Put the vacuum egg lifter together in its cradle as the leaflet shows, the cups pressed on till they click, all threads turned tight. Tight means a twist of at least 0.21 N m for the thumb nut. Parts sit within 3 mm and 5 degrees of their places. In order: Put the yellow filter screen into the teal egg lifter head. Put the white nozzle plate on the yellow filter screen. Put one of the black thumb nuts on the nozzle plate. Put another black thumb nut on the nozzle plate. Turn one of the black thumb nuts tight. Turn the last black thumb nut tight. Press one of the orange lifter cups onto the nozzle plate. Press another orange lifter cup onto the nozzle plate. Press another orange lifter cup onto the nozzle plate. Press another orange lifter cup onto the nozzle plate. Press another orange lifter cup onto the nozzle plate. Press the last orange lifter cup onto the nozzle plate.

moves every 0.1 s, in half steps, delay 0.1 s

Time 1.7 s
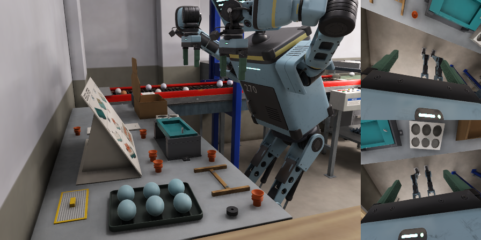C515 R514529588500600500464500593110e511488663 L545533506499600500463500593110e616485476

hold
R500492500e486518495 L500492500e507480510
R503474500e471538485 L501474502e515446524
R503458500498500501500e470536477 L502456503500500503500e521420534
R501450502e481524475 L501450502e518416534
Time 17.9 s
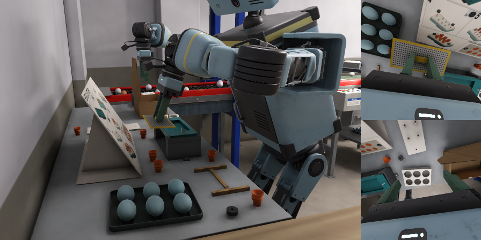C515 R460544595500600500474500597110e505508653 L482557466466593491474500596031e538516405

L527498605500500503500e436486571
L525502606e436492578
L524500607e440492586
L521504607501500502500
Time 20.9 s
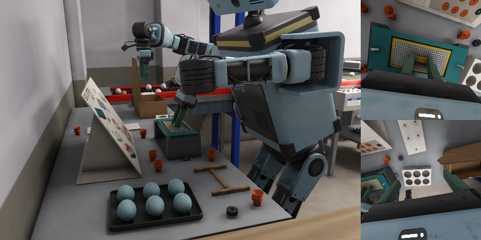C515 R460544595500600500474500597110e505508653 L494580521465593490473500596031e511525449

L497506500502500493500
hold
hold
hold
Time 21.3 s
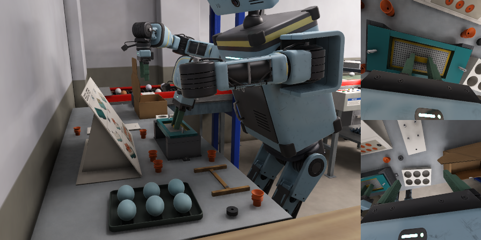C515 R460544595500600500474500597110e505508653 L493582520470595492473500596031e512526448

L500502500500500500515
hold
hold
hold
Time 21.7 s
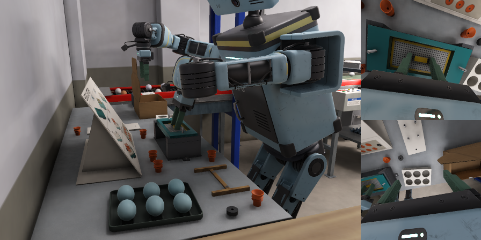C515 R460544595500600500474500597110e505508653 L493582521470595492473500596046e512526448

L500500500
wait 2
R498486514500514500500 L500476500
R496472531500528500500 L500452500
R495466539500534500500 L500436497e499458498
R494470542500536500500 L502434489
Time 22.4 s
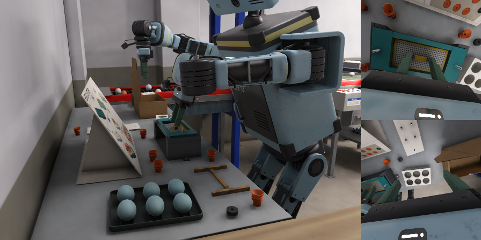C515 R459541598500600500484500599110e507508654 L493577520470595492473500596046e511524448

R494468542500536500500 L506446458500500497500
R493466540500538500500 L510462424501500492500
R493464538500538500500 L513474405503500490500
R495464539500538500500 L514482396503500490500
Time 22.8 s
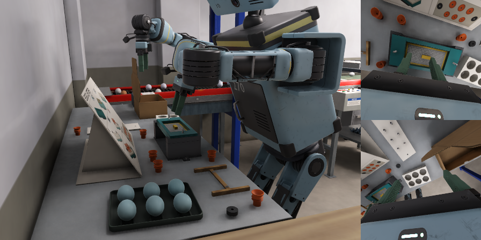C515 R458533608500600500515500599110e510507656 L495564509474596493473500596046e516517434

R495462539500536500500 L514486396502500489500e555496403
R493460538500538500500e508476501 L514486396502500489500e563494407
R493458533503538500500e510462500 L514484396503500490500e569496410
R492454529503538500500e510456497 L516486395503500490500e576498418
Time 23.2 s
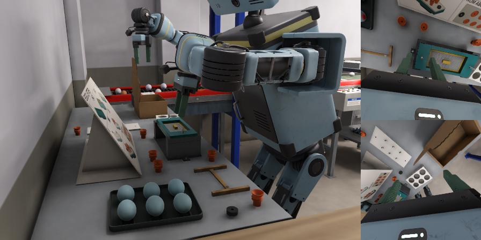C515 R456525616500600499542501591110e512502657 L498561487481598495474500596046e530517413

R489452521500536500500e507458492 L514482396502500489500
R484452515500536500500e502454486 L513478398502500489500
R478460501500538500500e494456479 L513478398502498489500
R475466487501538502500e485462474 L511472396501500492500
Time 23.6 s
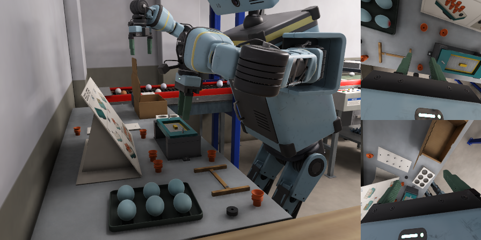C515 R454515620500600500565500576110e512493654 L501557465488599497474499596046e547516398

R473486471500538500500e477478473 L511468396501500492500
R471506462500538500500e475486474 L511468399503500490500
R471520459500536500500 L509464406502500489500
R474528462501536502500 L508462414500500490500
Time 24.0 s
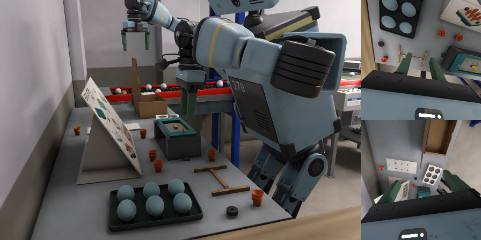C515 R448513614500600500584500554110e507489648 L504550442495600500474499596046e562514391

R476536465500538500500 L508470434500500493500
R477536467498538501500 L505478456502498496500
R477538467498538501500 L500488477
R479540469500536500500 L500496493499500498500
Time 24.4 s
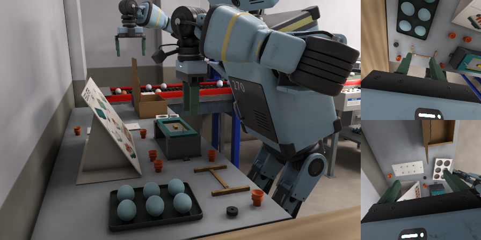C515 R443519607500600500595500532110e504489646 L505544430499600501473499596046e566513389

R480542470500536500500
R479542473500538500500
R481544475500538500500e488498484
R481546475500536503500e486502485
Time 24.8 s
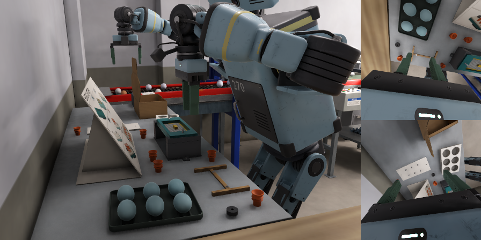C515 R438529600501600500600499501110e499490641 L505544429500600500473500596046e566513389

R481542475500536503500e484508485
R482544476500538500500e482510483
R481546479500538500500e482510483
R481548479498536501500e485512486
